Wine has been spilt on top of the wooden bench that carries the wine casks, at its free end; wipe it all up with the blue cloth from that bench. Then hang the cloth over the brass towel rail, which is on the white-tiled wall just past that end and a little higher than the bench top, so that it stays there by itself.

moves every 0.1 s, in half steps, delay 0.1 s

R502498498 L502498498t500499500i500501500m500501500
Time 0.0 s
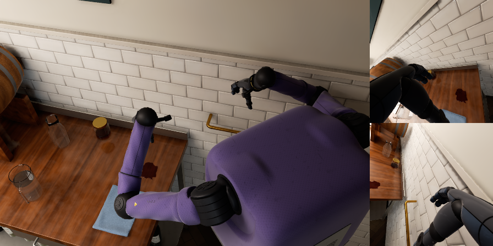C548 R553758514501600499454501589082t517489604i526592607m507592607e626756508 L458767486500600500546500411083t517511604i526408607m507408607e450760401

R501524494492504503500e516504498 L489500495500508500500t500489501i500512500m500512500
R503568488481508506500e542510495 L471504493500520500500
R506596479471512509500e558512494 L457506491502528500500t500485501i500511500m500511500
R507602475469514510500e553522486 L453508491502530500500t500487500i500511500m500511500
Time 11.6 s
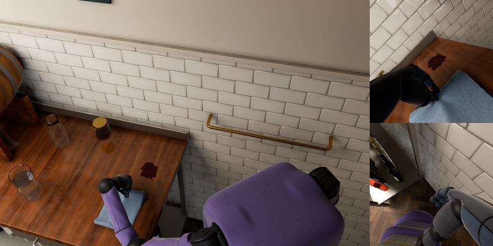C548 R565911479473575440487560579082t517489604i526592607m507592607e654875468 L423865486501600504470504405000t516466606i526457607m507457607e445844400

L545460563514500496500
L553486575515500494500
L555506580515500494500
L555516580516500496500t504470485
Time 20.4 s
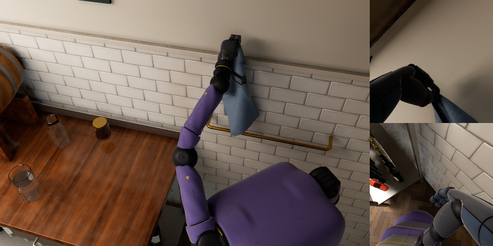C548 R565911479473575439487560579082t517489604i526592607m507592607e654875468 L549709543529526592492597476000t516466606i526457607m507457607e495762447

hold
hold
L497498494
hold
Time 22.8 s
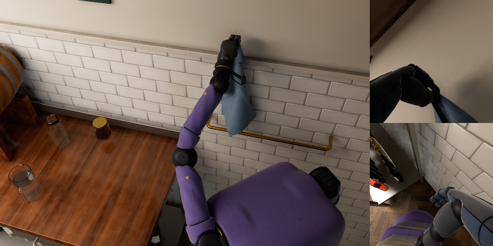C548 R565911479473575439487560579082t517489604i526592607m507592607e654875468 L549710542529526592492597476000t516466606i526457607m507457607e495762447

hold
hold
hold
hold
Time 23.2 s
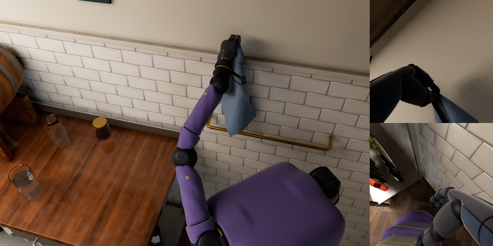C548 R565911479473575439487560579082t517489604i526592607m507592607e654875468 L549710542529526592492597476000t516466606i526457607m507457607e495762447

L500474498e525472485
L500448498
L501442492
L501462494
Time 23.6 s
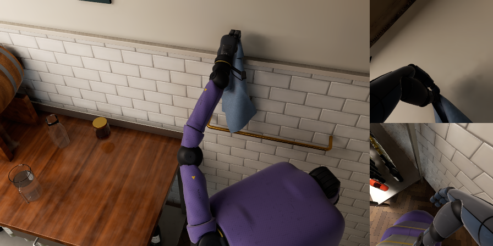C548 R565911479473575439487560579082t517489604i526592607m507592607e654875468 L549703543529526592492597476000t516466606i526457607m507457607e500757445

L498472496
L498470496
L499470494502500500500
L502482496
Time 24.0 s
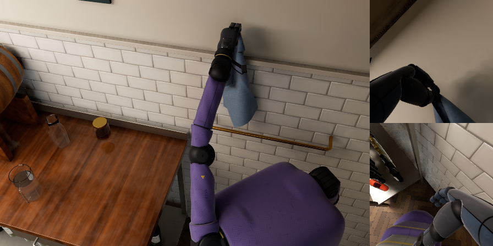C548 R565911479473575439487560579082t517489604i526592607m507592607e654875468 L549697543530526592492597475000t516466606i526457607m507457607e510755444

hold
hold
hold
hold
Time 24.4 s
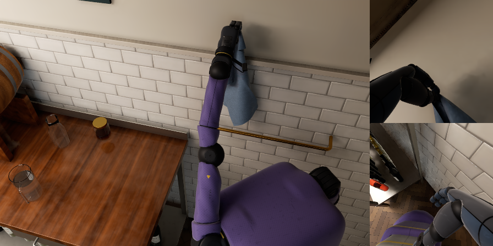C548 R565911479473575439487560579082t517489604i526592607m507592607e654875468 L549696543529526592492597476000t516466606i526457607m507457607e518755444

hold
hold
L499498492
hold
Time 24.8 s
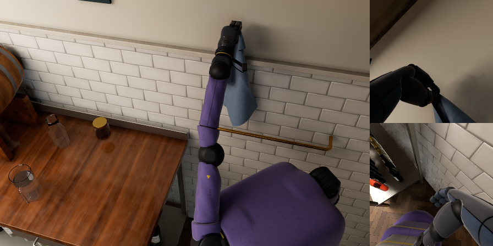C548 R565911479473575439487560579082t517489604i526592607m507592607e654875468 L549696543529526592492597476000t516466606i526457607m507457607e518755444

hold
hold
hold
hold
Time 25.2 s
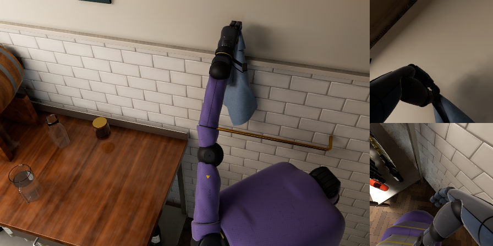C548 R565911479473575439487560579082t517489604i526592607m507592607e654875468 L549696543529526592491597476000t516466606i526457607m507457607e517755444

hold
hold
hold
hold
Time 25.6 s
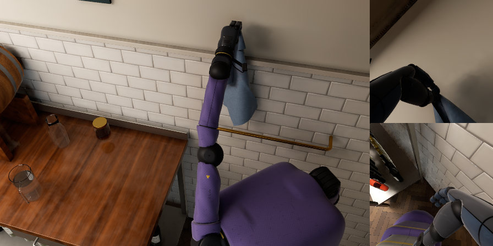C548 R565911479473575439487560579082t517489604i526592607m507592607e654875468 L549696543529526592491597476000t516466606i526457607m507457607e517755444

hold
hold
hold
hold
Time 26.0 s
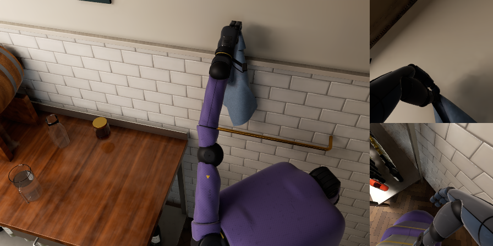C548 R565911479473575439487560579082t517489604i526592607m507592607e654875468 L549696543529526592491597476000t516466606i526457607m507457607e517755444

hold
L501496492502494500500e480496498
L501500492502488500500e467492494
L499504494502486500500
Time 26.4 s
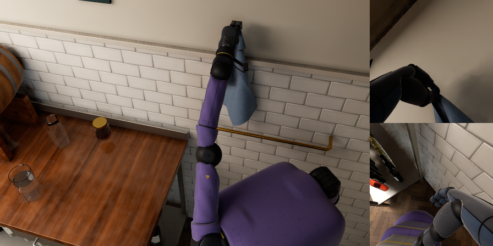C548 R565911479473575439487560579082t517489604i526592607m507592607e654875468 L549695543526525593492597476000t516466606i526457607m507457607e516755443

L500506496504486498500
L502504496506482497500
L504504496506476499500
L504504496508472499500
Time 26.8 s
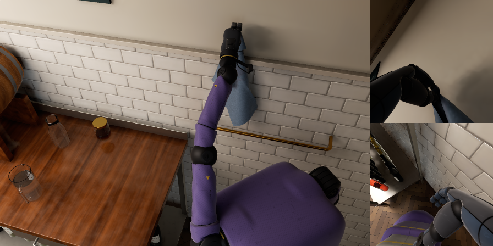C548 R565911479473575439487560579082t517489604i526592607m507592607e654875468 L549696543514522597495598479000t516466606i526457607m507457607e512752441

L504502496508470499500
L504502496508470499500
L502502496508470499500
L502500496506480499500
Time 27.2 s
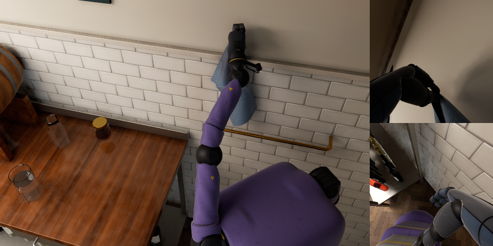C548 R565911479473575439487560579082t517489604i526592607m507592607e654875468 L549697543493516599500599484000t516466606i526457607m507457607e516752441

hold
hold
hold
hold
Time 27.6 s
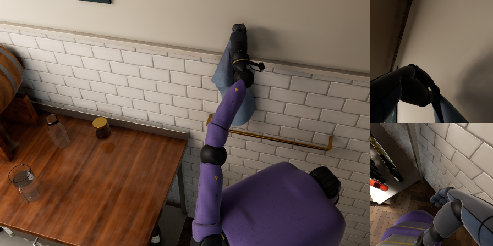C548 R565911479473575439487560579082t517489604i526592607m507592607e654875468 L549697543487514598501599486000t516466606i526457607m507457607e520753442

hold
hold
hold
L497498494
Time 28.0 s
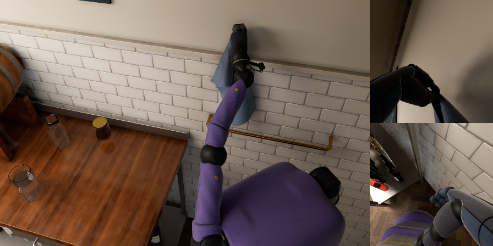C548 R565911479473575439487560579082t517489604i526592607m507592607e654875468 L549697543487514598501599486000t516466606i526457607m507457607e520753442

hold
hold
hold
hold
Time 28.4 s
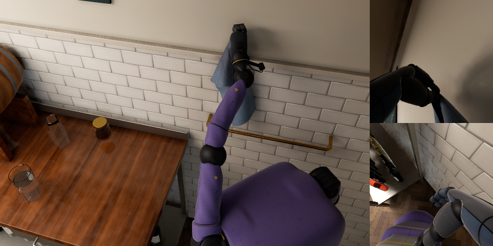C548 R565911479473575439487560579082t517489604i526592607m507592607e654875468 L549697543487514598501599486000t516466606i526457607m507457607e519753442

L500506502
L503514510
L503520510
L503522506
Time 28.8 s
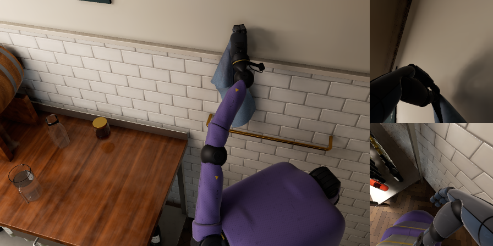C548 R565911479473575439487560579082t517489604i526592607m507592607e654875468 L550700545488514598501599486000t516466606i526457607m507457607e520754443

L498524500
L498526496
L497528494
L499532494e474498499
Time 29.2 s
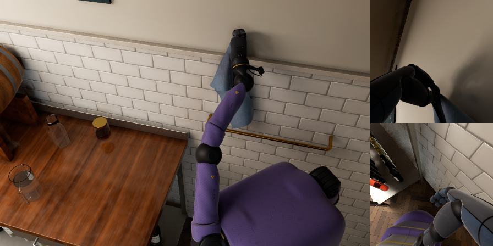C548 R565911479473575439487560579082t517489604i526592607m507592607e654875468 L550705546488514598501599486000t516466606i526457607m507457607e516755443

L497538494e472498499
L497542492
L495548491
L495548489e459518513
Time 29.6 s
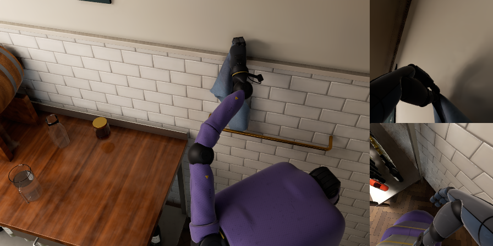C548 R565911479473575439487560579082t517489604i526592607m507592607e654875468 L550714545488513598501599487000t516466606i526457607m507457607e509754443

L497530490e473518513
hold
L501498494500498500500
hold
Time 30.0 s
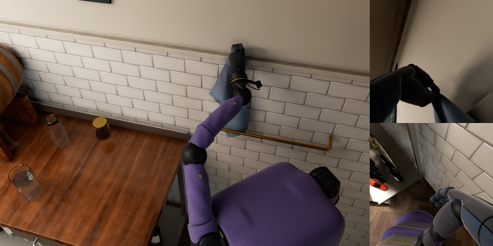C548 R565911479473575439487560579082t517489604i526592607m507592607e654875468 L550720544488513598501599487000t516466606i526457607m507457607e503757445

hold
L498496496
hold
L498496498
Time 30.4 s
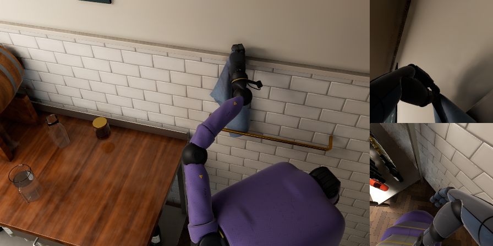C548 R565911479473575439487560579082t517489604i526592607m507592607e654875468 L550720544487514598501599486000t516466606i526457607m507457607e503757445

L496496498
hold
L498496496
hold
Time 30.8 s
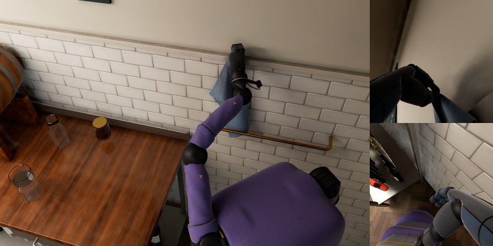C548 R565911479473575439487560579082t517489604i526592607m507592607e654875468 L549720545487514598501599486000t516466606i526457607m507457607e503757445

hold
hold
hold
hold
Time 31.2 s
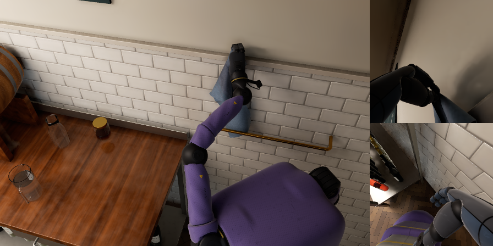C548 R565911479473575439487560579082t517489604i526592607m507592607e654875468 L549720545487514598501599486000t516466606i526457607m507457607e504757445

hold
L500532482490508499500
L502566468480516498500
L502580462478518498500e434504487
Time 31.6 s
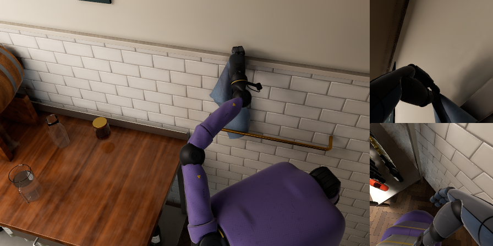C548 R565911479473575439487560579082t517489604i526592607m507592607e654875468 L550725543491519598501598481000t516466606i526457607m507457607e501757444

L504578465476518499500e446504488
L505578475470518499500e457506491
L504576483466516502500e465508492
L503574488466514504500e475506493
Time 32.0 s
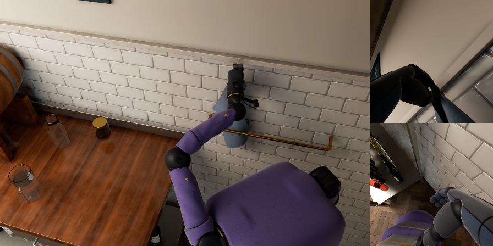C548 R565911479473575439487560579082t517489604i526592607m507592607e654875468 L551742537504538593498593462000t516466606i526457607m507457607e489758442

L503576488466514504500e477506494
L500578484466514502500e477506494
L498582480464512504500
L493590473466512506500
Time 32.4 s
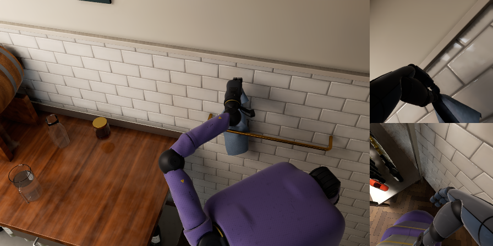C548 R565911479473575439487560579082t517489604i526592607m507592607e654875468 L551760535511560580491580441000t515465606i526457607m507457607e483759440

L488596467466510506500
L486598463467510508500e471510491
L486596461469510508500e475508491
L486596461469510508500e475512493
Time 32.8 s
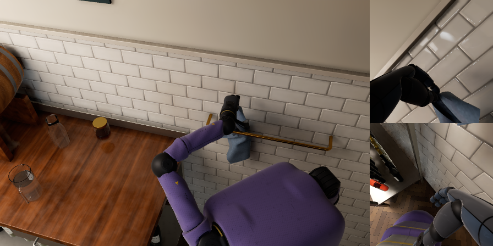C548 R565911479473575439487560579082t517489604i526592607m507592607e654875468 L549782528513578562482563424000t515465606i526457607m507457607e477762439

L486598461467510508500e478518498
L486598467469510508500e482520504
L489602471470508505500e487524510
L494604479482504504500e486538518
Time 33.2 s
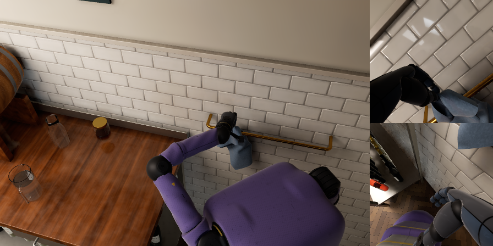C548 R565911479473575440487560579082t517489604i526592607m507592607e654875468 L546804520512590541473543414000t515465606i526457607m507456607e472765438

L494608485e485556526
L495608492498500500500e483568528
L498608496e487576530
L498608498e493578529
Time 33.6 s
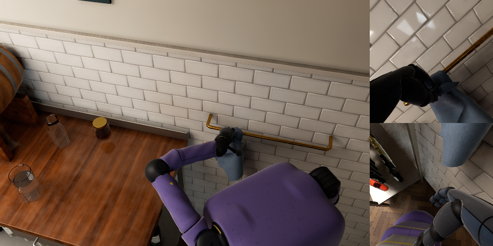C548 R565911479473575439487560579082t517489604i526592607m507592607e654875468 L545828518511593536472538412000t515465606i526456607m507456607e469776443

L498608496
L500610496
L498610498e498590516
L498610498e503586512
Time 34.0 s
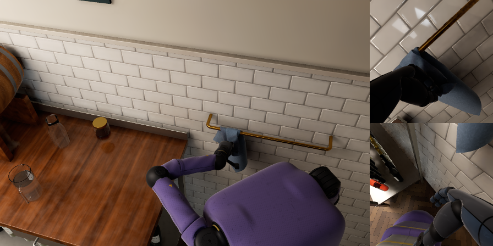C548 R565911479473575440487560579082t517489604i526592607m507592607e654875468 L544852518512593536472538412000t515465606i526456607m507456607e467794448

L498604498500500502500e505584508
L500588496e506572503
L498566498e504552500
L500530498
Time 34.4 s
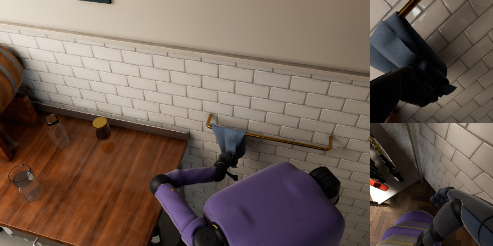C548 R565911479473575439487560579082t517489604i526592607m507592607e654875468 L544872518511593536472537412000t515465606i526456607m507456607e468811450

L500510496
L500498498
hold
hold
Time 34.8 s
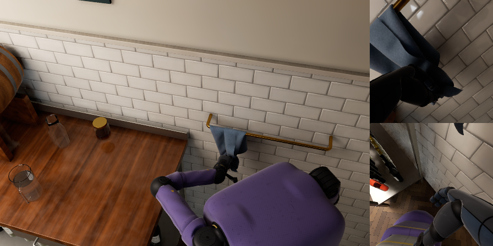C548 R565911479473575440487560579082t517489604i526592607m507592607e654875468 L544875518511593536472538412000t515465606i526456607m507456607e469815450

hold
hold
L502498500
hold
